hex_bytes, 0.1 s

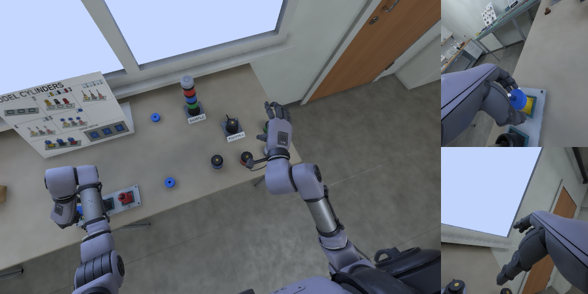R 150 561 313, -13 68 72, 24 -68 69, 96, tips 15 -12 123, 26 105 124, 5 106 125, -16 106 122, -40 102 103. L -560 770 31, 0 100 0, 47 0 88, 52, tips 15 -13 124, 24 -80 125, 5 -80 125, -11 -40 66, -27 -38 59. Base. Camera 1685, 0 93 36, 100 0 0

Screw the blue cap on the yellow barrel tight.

80080080080080080000080080080080080080080080080080080080080080080080180180C7FF80181B7877FF7E87FF800800800800800800800800800800800800800800800
